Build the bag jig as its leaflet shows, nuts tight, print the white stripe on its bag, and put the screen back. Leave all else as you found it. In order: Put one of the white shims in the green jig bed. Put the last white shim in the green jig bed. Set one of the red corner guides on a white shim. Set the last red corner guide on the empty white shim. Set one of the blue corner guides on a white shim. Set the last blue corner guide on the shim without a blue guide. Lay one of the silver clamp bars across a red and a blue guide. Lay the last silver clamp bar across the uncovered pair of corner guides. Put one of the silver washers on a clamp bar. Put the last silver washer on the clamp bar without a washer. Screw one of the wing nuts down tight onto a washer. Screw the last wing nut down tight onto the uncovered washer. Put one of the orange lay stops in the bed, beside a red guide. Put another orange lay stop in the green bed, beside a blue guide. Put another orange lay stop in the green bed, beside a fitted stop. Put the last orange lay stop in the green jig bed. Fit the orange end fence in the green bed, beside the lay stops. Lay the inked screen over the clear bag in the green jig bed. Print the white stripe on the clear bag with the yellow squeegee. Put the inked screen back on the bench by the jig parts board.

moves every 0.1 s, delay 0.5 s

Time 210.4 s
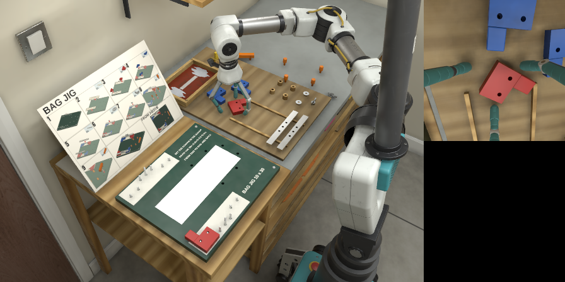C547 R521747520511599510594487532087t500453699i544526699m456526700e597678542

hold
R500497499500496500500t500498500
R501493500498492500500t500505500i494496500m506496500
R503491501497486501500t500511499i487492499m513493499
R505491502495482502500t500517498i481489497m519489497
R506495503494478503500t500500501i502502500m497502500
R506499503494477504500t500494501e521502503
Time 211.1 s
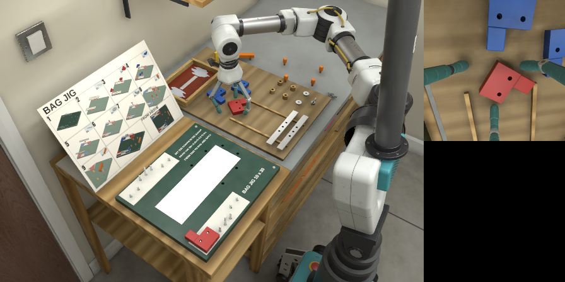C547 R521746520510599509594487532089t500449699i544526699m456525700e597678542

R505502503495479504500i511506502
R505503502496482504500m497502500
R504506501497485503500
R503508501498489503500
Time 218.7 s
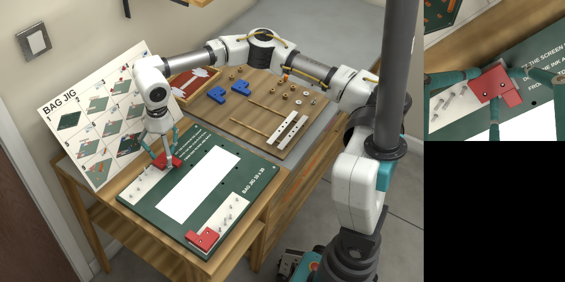C547 R464745458501600499599499488049t500469699i525515699m472517699e540675504

R501470500t500499500
R504466503500498500500t500499501i502501500
R515470519500493500500t500499501
R527477537500487500500
R539488553500482500500
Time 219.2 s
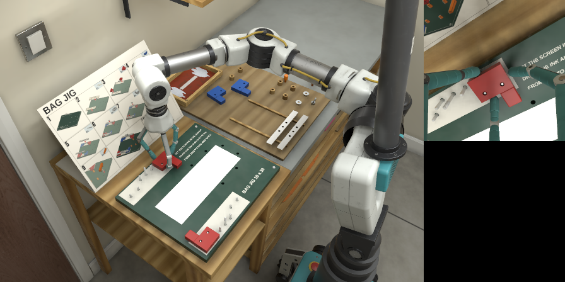C547 R464744458501600499599499488051t500468699i527516699m471517699e540675504

R544494561500479500500
R546498563500478500500
R547499564500478500500
R547499564500478499500
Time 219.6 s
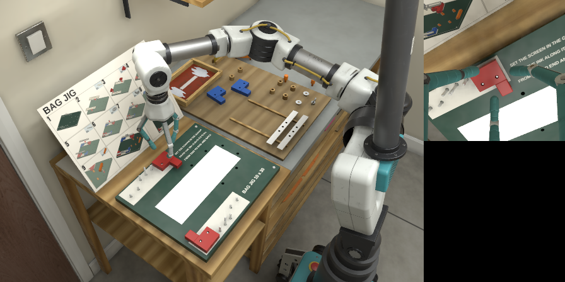C547 R466734462501600500600499492054t500467700i529517699m471517699e542670506

R547499564501478499500
R546499564501478500500e557504529
R546499564501478500500e557503525
R546498564500478500500
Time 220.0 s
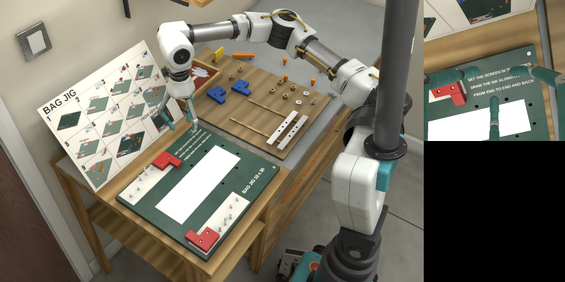C547 R483732486500600499598500520054t500467700i529517699m471517699e562670526

R546498563500478500500
R546499563500478500500
R546499563501478500500
R546499563501479499500
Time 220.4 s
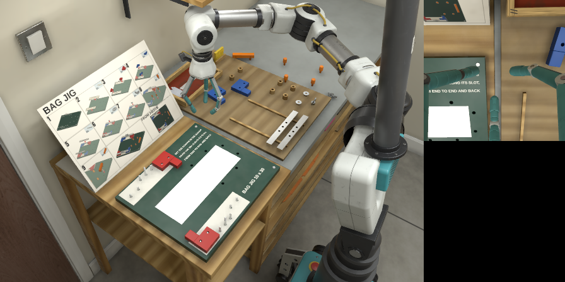C547 R499732508500600500590500545054t500467700i529517699m471517699e583672537

R543500559501480499500
R533506545501484499500
R521512528501489500500e523503501
R510511513e510504501
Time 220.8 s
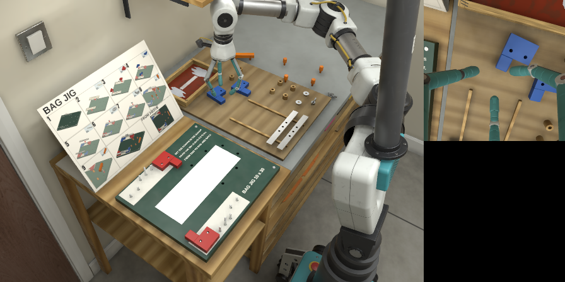C547 R515732531499600499575501566054t500467700i529517699m471517699e603674542

Re505500500
hold
hold
R500499498500500500500
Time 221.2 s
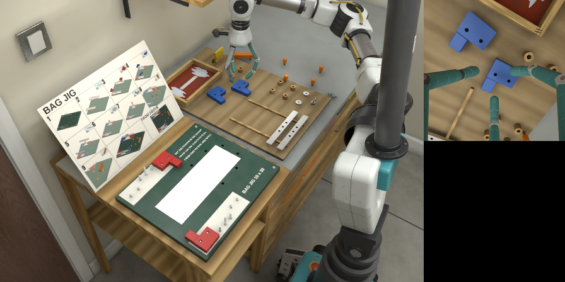C547 R527734548500600500560500580054t500467700i529517699m471517699e615676544

R500501498
R500506498
R501511498
R501516499
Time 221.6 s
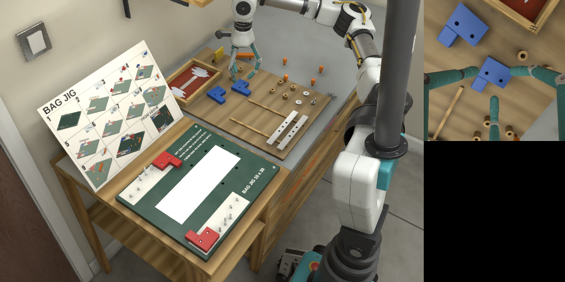C547 R528735550500600500559500581054t500467700i529517699m471517699e617676544

R500518499
R500517499
R500516498
R500513498
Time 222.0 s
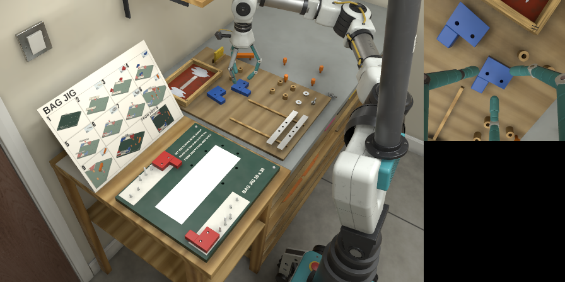C547 R528737549500600500559500581054t500467700i529517699m471517699e617677544

R500510498
hold
R500502499
R500499499500500500500
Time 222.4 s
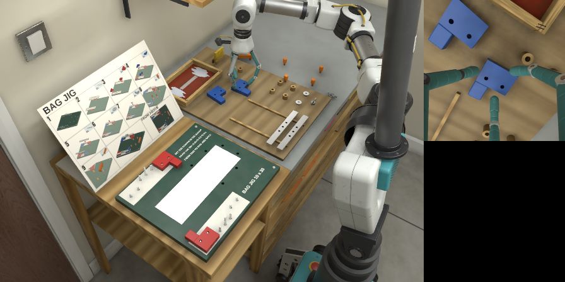C547 R528744550500600500559500581054t500467700i529517699m471517699e617679544

hold
hold
Rt500503500i498499500m502499500
Rt500505500i496497500m504498500
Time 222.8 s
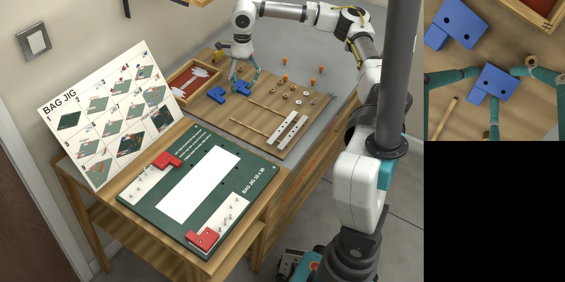C547 R528747550500600500559500581054t500467700i529517699m471517699e617680544

Rt500505500
Rt500501500i501500500m504497500
Rt500504499i496498499m505497499
Rt500508497i490495497m510494497
R501497499t500512497i484492496m513493496
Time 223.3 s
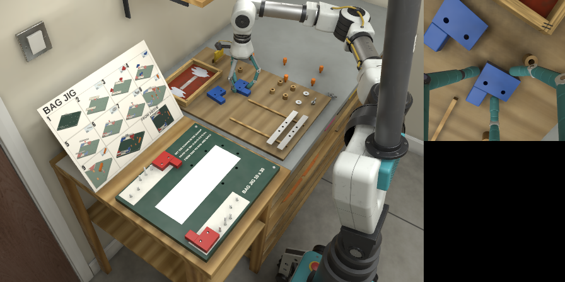C547 R528747550500600500559500581050t500469700i527516699m473516699e617680544

R501491499m513493496
R501483498t500509498i485492496m514493496
R500476498t500508498
R500472498
